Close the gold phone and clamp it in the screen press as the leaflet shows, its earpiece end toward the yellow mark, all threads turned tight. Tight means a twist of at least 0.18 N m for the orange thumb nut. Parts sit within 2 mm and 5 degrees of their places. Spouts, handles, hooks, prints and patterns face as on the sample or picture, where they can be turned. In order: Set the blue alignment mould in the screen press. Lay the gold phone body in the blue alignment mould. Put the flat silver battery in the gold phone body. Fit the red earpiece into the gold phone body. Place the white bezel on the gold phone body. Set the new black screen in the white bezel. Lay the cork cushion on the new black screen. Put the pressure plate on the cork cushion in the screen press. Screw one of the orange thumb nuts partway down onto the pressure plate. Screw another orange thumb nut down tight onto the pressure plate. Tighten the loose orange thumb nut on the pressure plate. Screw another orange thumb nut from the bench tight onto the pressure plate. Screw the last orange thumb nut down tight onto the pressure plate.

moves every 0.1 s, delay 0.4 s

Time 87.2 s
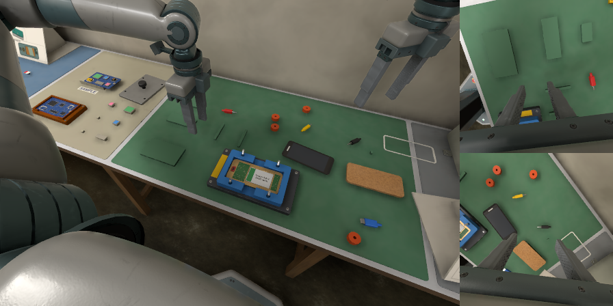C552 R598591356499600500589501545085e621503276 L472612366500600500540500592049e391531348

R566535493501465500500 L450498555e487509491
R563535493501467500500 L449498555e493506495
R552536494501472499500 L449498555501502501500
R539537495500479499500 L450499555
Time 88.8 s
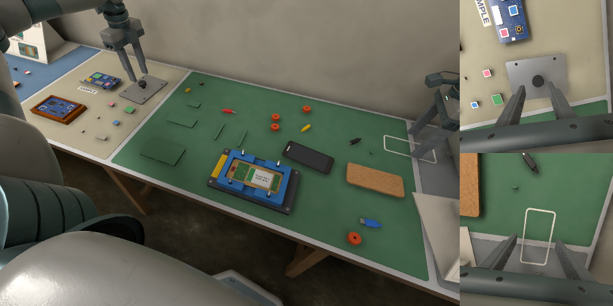C552 R638624353500600500537500593085e640533270 L416616426500600500545500589049e386539346

hold
hold
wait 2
L500498498
R500498498 L500497498
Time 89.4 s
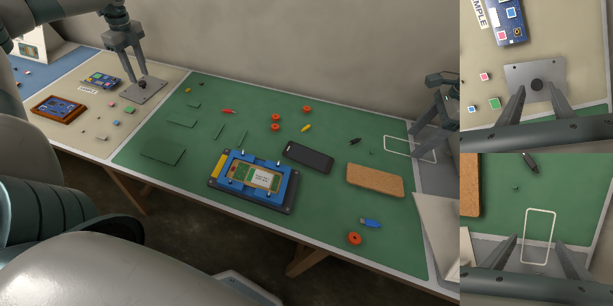C552 R638624353500600500537500593085e640533270 L416617426500600500545500589049e387539346

hold
hold
R501499498
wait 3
Re495495505
Re492489506
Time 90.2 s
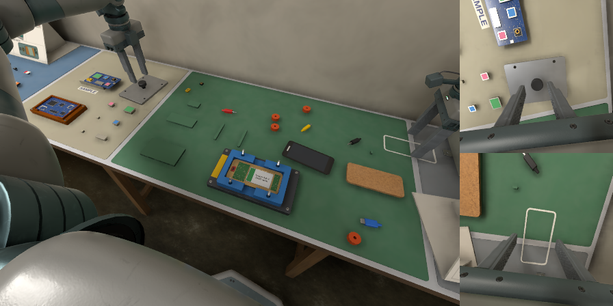C552 R638624353500600500537500593085e640533270 L416616426500600500545500589049e387539346

R499499499e488482508
Re486481510
Re484480511
Re483480511
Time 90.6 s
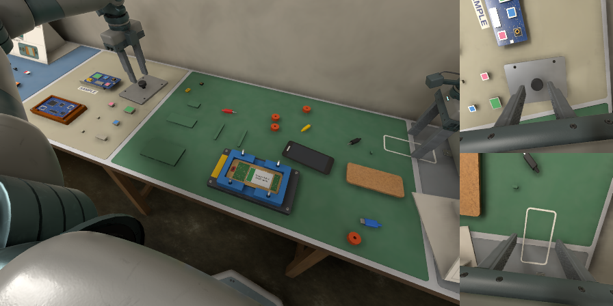C552 R638624353500600500537500593085e639531271 L416616426500600500545500589049e387539346

hold
hold
R501499498
hold
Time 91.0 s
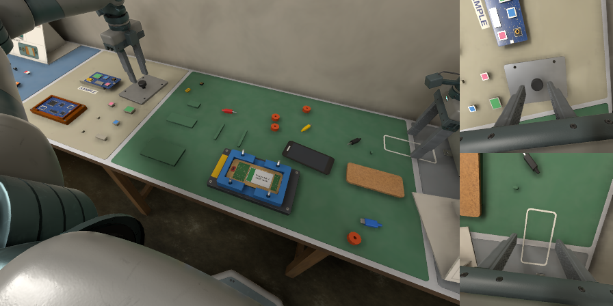C552 R637624353500600500537500593085e635524273 L416616426500600500545500589049e387539346

hold
hold
R500502499
R501505500
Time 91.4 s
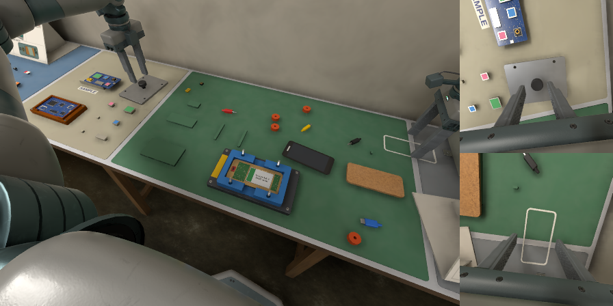C552 R638624353500600500537500593085e633522274 L416616426500600500545500589049e387539346

R502511500e503517503
R502514500e506522501
R502514500e507524500
R501510500e506520499
Re503514501
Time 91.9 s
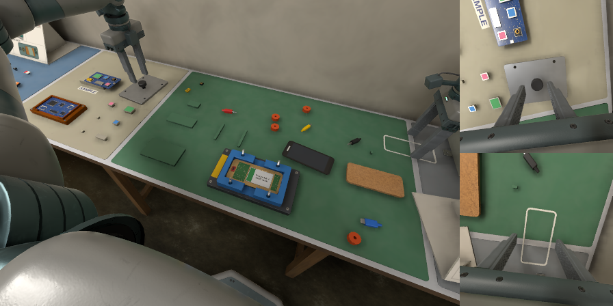C552 R638626353500600500537500593085e634523274 L416616426500600500545500589049e387539346

R500502499
hold
hold
hold
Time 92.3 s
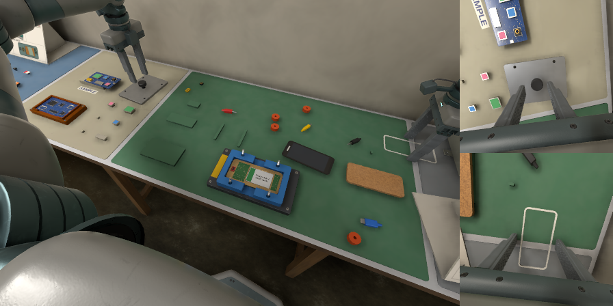C552 R638629353500600500537500593085e636529274 L416616426500600500545500589049e387539346

R500500498500500500482
hold
hold
hold
hold
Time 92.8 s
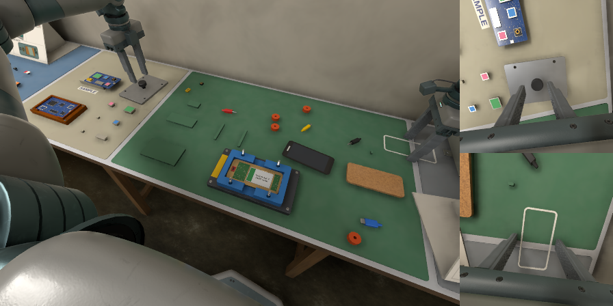C552 R638629353500600500537500593068e636530274 L416616426500600500545500589049e387539346

hold
R500497499
R500493499e500503501
R500482499e505505495
R500471499e507503491
R499462498
R495459497
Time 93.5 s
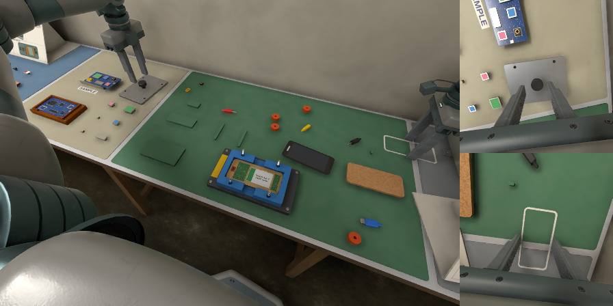C552 R638628353500600500537500593068e636530273 L416616426500600500545500589049e387539346

R481464494
R466473491
R451484487e495479496
R440492485e492480500
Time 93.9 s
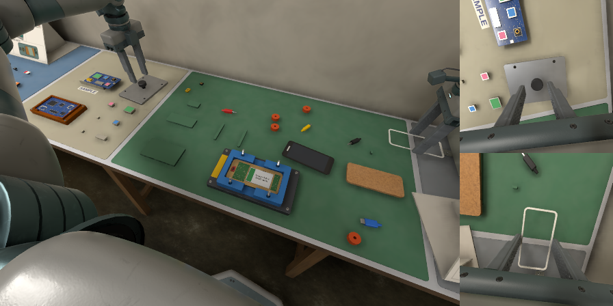C552 R637617353500600500537500593068e638528270 L416616426500600500545500589049e387539346

R433497483e490481503
R430499482e487483507
R430499482e485484510
R430499482500499501500e483486512
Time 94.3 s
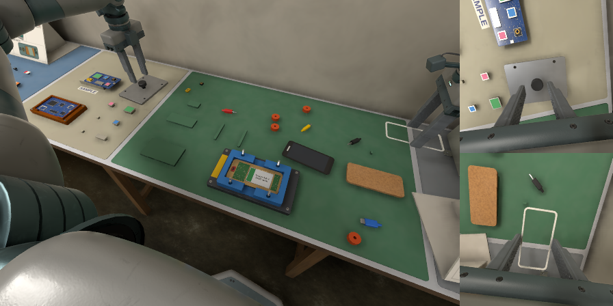C552 R624612350501600500537500593068e638521268 L416616426500600500545500589049e387539346

R430499482e480486515
R429499482e477486517
R429499482
R429499482
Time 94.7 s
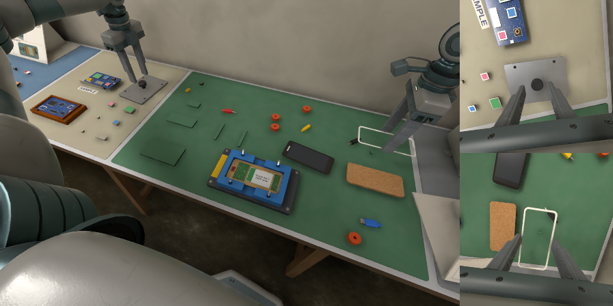C552 R599612344501600500537499593068e633515270 L416616426500600500545500589049e387539346

R430499482
R430499482e465489524
R430499482e461488525
R430499482e458489525
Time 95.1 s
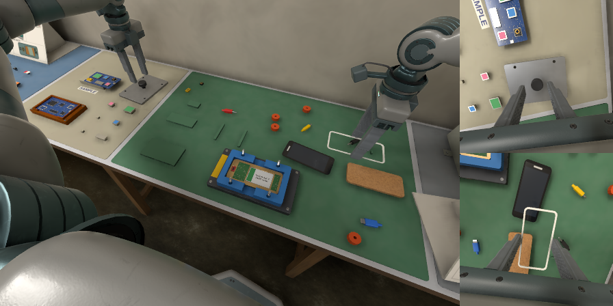C552 R579612339501600501536499593068e626510276 L416616426500600500545500589049e387539346

R430499482e456491525
R430499482e454493525
R430499483e451493524
R430500483e449495524
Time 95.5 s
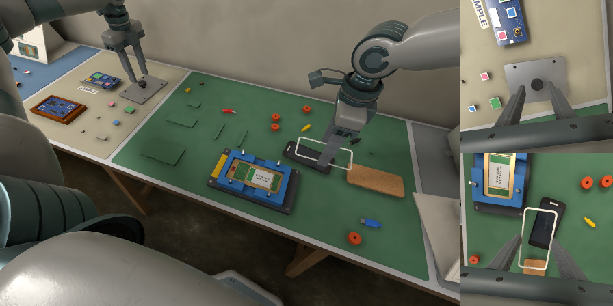C552 R554612333501600500536499593068e614505283 L416616426500600500545500589049e387539346

R436503484e451498522
R444507485e455503520
R459514489e466508517
R474519492e476512514
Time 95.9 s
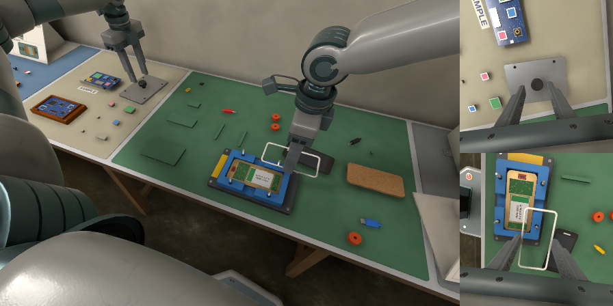C552 R532612328501600500537500593068e598502290 L416616426500600500545500589049e387539346

R488520496e487513511
R495516497
R499510498
hold
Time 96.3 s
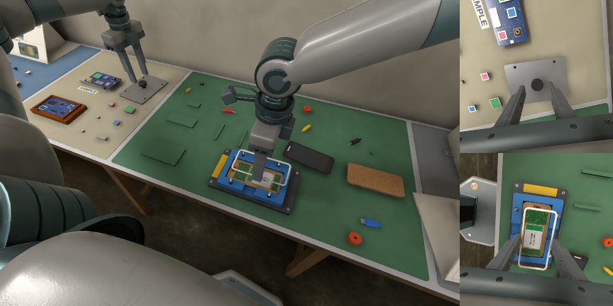C552 R520615325501600500536500593068e586503296 L416616426500600500545500589049e387539346

hold
hold
hold
R500500499
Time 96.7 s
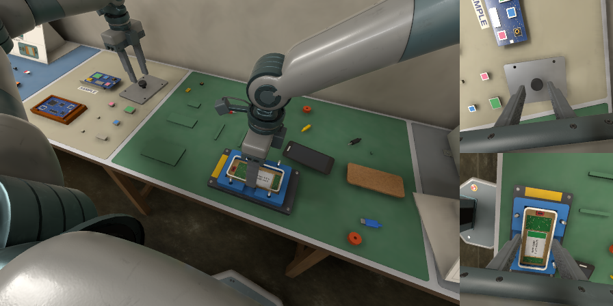C552 R518620324500600500536500593068e584505297 L416616426500600500545500589049e387539346

R501501499
R501503500
R501505500
R500506500
R500506499
R500505499
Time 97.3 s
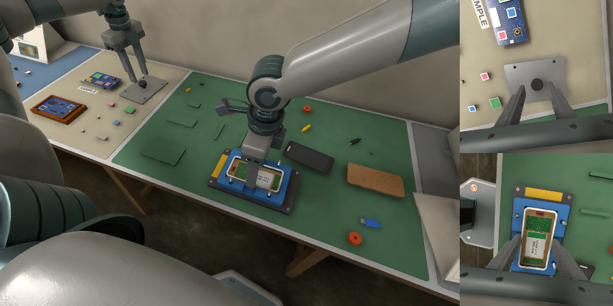C552 R518620324500600500536500593068e584506298 L416616426500600500545500589049e387539346

R501504499
hold
hold
R501500500
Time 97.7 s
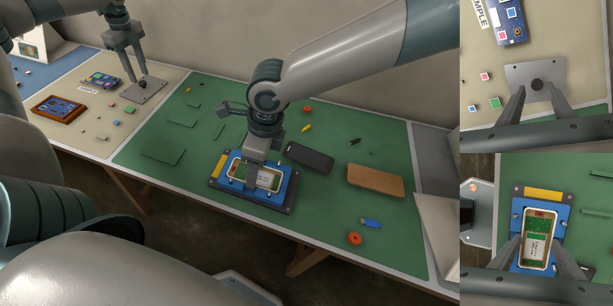C552 R518622325500600500536500593068e584507298 L416616426500600500545500589049e387539346

R501498499
hold
R500498499500500500508
hold
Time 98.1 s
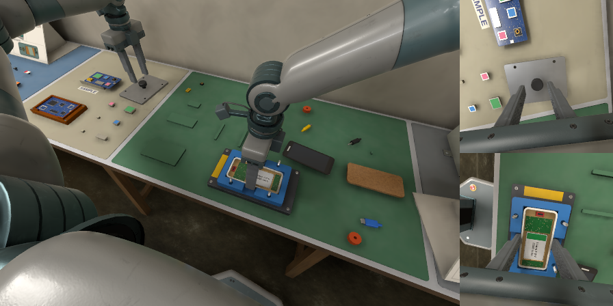C552 R518623325500600500536500593068e584507299 L416616426500600500545500589049e387539346

R500499499
hold
hold
R500496499
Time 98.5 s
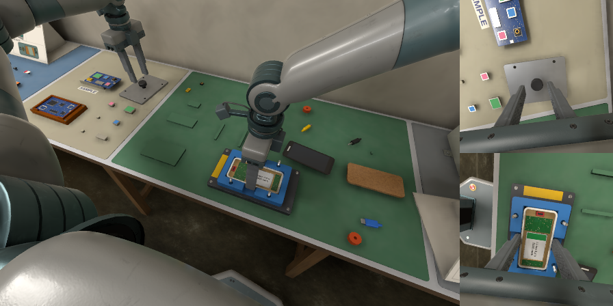C552 R518623325500600500536500593076e584507299 L416616426500600500545500589049e387539346

R500493499
R501484499
R503476500e505487492
R511472503501501500500
R521473508501502500508
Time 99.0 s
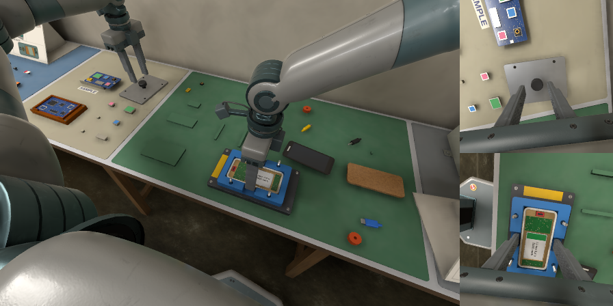C552 R518622325500600500536500593076e584507298 L416616426500600500545500589049e387539346

R537480515500504500500
R550488521500506500500
R560495525500507500500e541509487
R563498526500507500500e540510487
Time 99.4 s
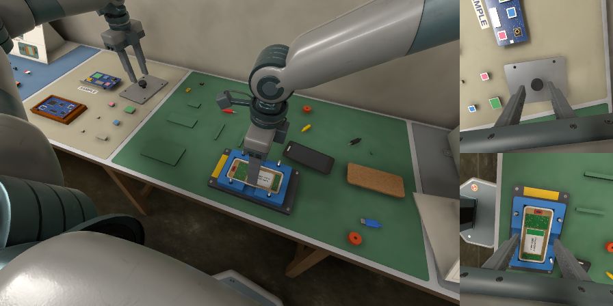C552 R521614326500600500537500593084e587502295 L416616426500600500545500589049e387539346

R564499526500507500500e537512487
R562501526500507500500e533513489
R553507522500506500500
R542514517500505499500
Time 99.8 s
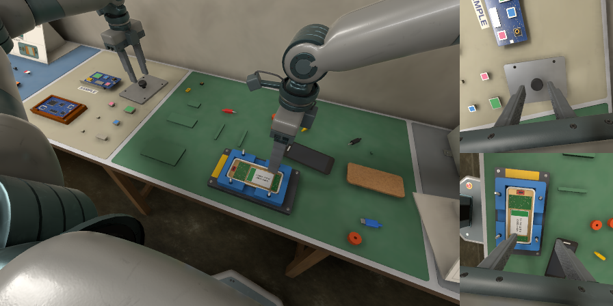C552 R540612335500600500544500590084e600504291 L416616426500600500545500589049e387539346

R526521510
R513525505
R505523501
R502518499501500500500
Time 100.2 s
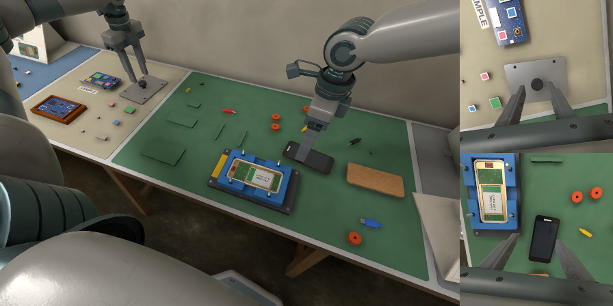C552 R555614342499600499549501587084e610508288 L416616426500600500545500589049e387539346

R501510499
hold
hold
hold
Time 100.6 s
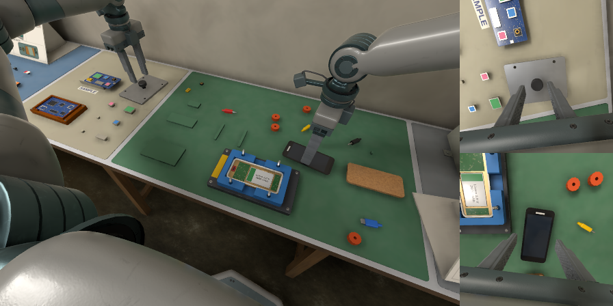C552 R558621343500600500551500586084e611513289 L416616426500600500545500589049e387539346

R500502499
R500505499
R500509499e496506505
R500512499
R500512499
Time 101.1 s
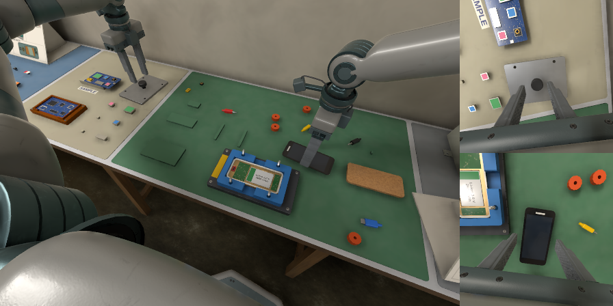C552 R558623343500600500551500586084e611514289 L416616426500600500545500589049e387539346

R500509499
hold
hold
hold
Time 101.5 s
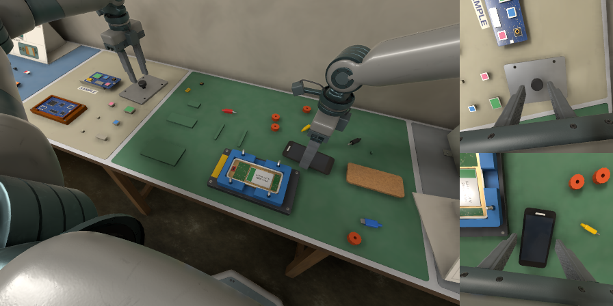C552 R558626343500600500550500586084e610516290 L416616426500600500545500589049e387539346

R500500498500500500481
hold
hold
R501499499
